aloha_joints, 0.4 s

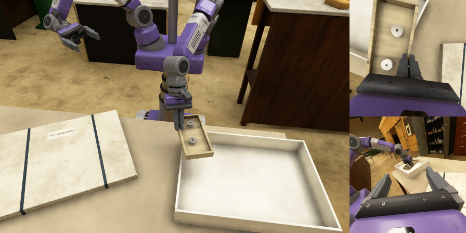R joints 45 18 -4 110 65 89 46, 403 -307 358, 52 85 -7, 84 -53 -15, 94. L joints -11 56 -1 74 133 -40 57, 646 103 166, 39 11 -91, 28 -96 0, 8. Torso joints 227. Camera 1249 134 763, -74 -6 -67, -11 99 3
[-0.196, 0.972, -0.020, 1.288, 2.326, -0.704, 0.994, 0.08, 0.789, 0.320, -0.078, 1.925, 1.141, 1.557, 0.803, 1.00, 0.227]

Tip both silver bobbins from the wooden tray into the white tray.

[-0.189, 0.951, -0.029, 1.320, 2.325, -0.658, 1.040, 0.00, 0.789, 0.318, -0.078, 1.927, 1.141, 1.557, 0.802, 1.00, 0.227]
